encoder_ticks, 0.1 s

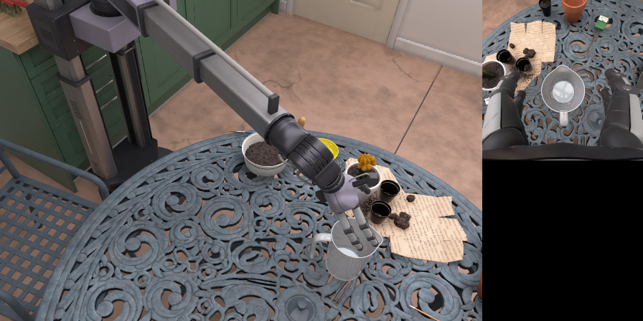R joints 22 259 259 30 -66 34, 1112 -300 957, 54 28 -79, 46 -89 0, 126, tips 18 -74 147, 18 74 147, -18 74 146, -18 -74 146. Torso joints 821. Camera 1161 -953 1803, -34 57 -75, 85 53 2
2295,259,259,2393,1294,2438,126,18,-74,147,18,74,147,-18,74,146,-18,-74,146,821

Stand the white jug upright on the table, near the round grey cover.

2293,260,260,2386,1290,2442,126,18,-75,146,18,75,146,-18,74,146,-18,-74,146,830
